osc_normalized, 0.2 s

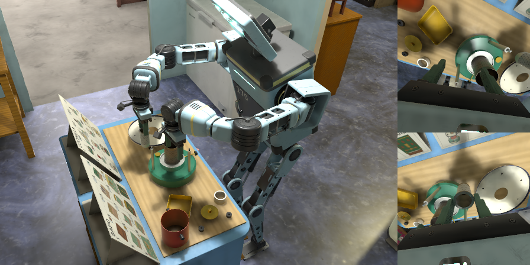R 570 -102 212, -1 0 -100, 0 -100 0, 47. L 505 82 212, 0 0 -100, 13 -99 0, 82. Base. Camera 937 1118 1247, -36 -68 -64, -89 45 2

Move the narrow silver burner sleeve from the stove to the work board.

[0.098, -0.120, -0.243, 0.000, 0.000, 0.000, 0.33, -0.075, -0.262, 0.023, -0.008, -0.008, -0.103, -0.49, 0.000, 0.000, 0.000]
